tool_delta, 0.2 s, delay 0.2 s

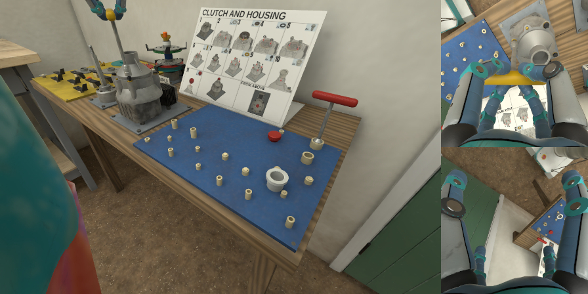R 394 -213 -61, 0 100 0, -68 0 73, 126, tips 0 -73 123, 72 0 123, 0 72 123, -72 0 123. L -224 22 477, -1 100 1, -94 -1 35, 18, tips 0 15 122, 16 0 122, 0 -17 122, -16 0 122. Base. Head 47 37. Camera 1089, 0 61 79, 100 0 0

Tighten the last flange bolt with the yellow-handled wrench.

R500500500 L500500507500500500485t498483490i483506491m492520489r524505485 B500500500 E500500
